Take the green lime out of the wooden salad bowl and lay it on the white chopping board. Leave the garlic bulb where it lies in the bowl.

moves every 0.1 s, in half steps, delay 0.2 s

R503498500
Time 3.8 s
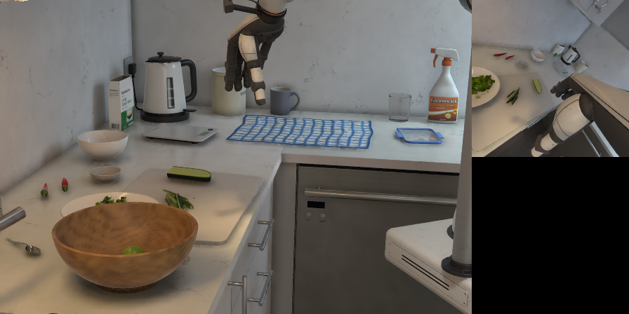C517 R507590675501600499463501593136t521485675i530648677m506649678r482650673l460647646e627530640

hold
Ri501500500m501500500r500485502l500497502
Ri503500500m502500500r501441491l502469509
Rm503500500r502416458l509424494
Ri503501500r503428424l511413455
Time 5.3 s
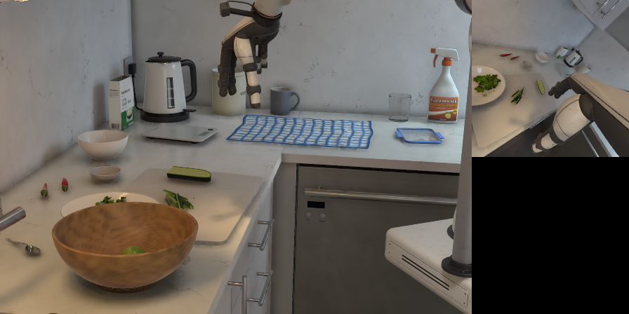C517 R501592668502600500455501589119t522496677i533634679m509637678r486557594l470555585e622531639

R444526418502474499500t500512500i500488500m500488500
R442526418502472499500t500512500i500487500m500488500
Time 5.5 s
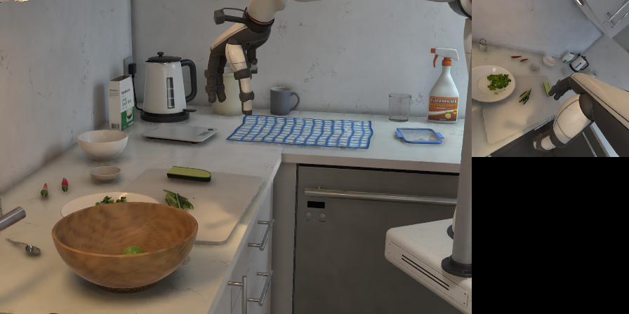C517 R494595657503600503445499583104t522503677i533630678m509628678r486557594l470555585e618532637

R443528420503472500500t500511500i500488500m500488500
R443530420503472500500t500510500i500488500m500489500
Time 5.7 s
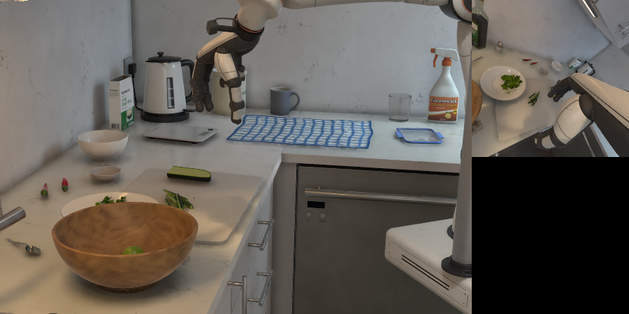C517 R489598651504600504438499579093t522509677i533624678m509622678r486557594l470555585e612533636

R443532420502472499500t500509500i500495500m500495500
R443536420502472499500t500503500i500496500m500497500
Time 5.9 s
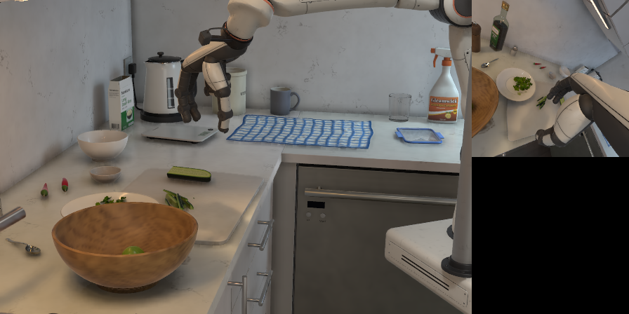C517 R483601642505600506430499572078t522516677i533616678m509615678r486557594l470555585e607535633

R444538421503472500500t500502500
R446540423501472502500t500502500i500497500m500497500r500500499l500500499
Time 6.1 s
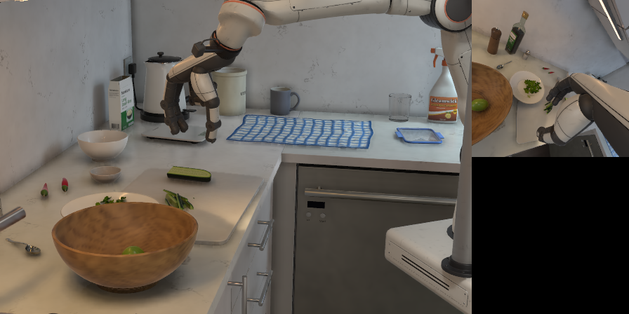C517 R476605633505600508423499564069t522521677i533612678m509611678r486557594l470555585e601538631

R444544424500472500500t500514498i500492499m500492498r500501496l500500497
R445548428502474499500t500504500i500498500m500498500r500500499l500500499
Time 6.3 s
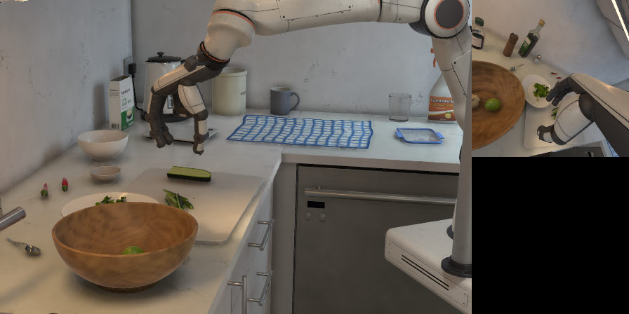C517 R469609624505599510417499555068t522521677i533610678m509610678r486557594l470555585e596541628

R448554431503474500500t500498500i500502500m500502500r500500501l501500501
R450560434501472502500
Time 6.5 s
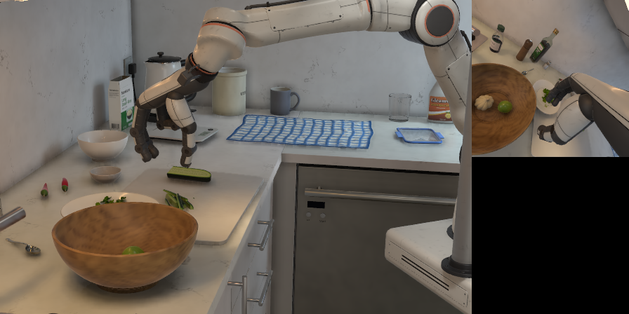C517 R463614616505599512411499546056t522528676i533606678m509605677r486557592l469555583e590546624

R457566445501472502500
R464568459500476500500
